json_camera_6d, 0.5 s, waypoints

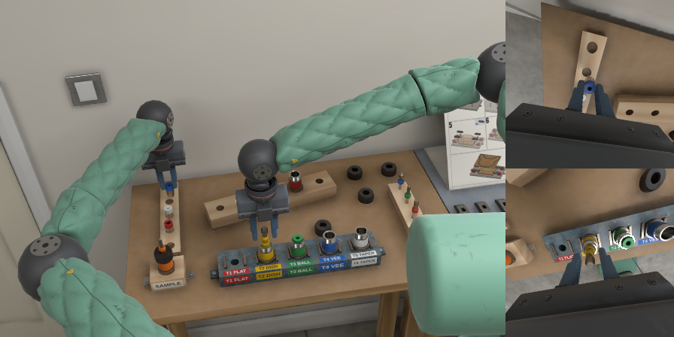R 27 145 1283, 6 78 63, 99 -12 5, 33. L -222 40 1495, 6 77 63, 99 -13 6, 20. Base. Camera 1041, -7 -77 -63
{"right": {"position": [0.027, 0.145, 1.283], "rotation": [-0.119, -0.617, 0.778, 0.991, -0.124, 0.053], "gripper": 0.033}, "left": {"position": [-0.222, 0.040, 1.495], "rotation": [-0.123, -0.620, 0.775, 0.990, -0.127, 0.055], "gripper": 0.020}, "base": [0.000, 0.000, 0.000]}

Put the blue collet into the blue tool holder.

{"right": {"position": [0.052, 0.087, 1.252], "rotation": [-0.119, -0.618, 0.777, 0.991, -0.123, 0.054], "gripper": 0.033}, "left": {"position": [-0.130, 0.031, 1.421], "rotation": [-0.123, -0.619, 0.776, 0.990, -0.128, 0.055], "gripper": 0.000}, "base": [0.000, 0.000, 0.000]}
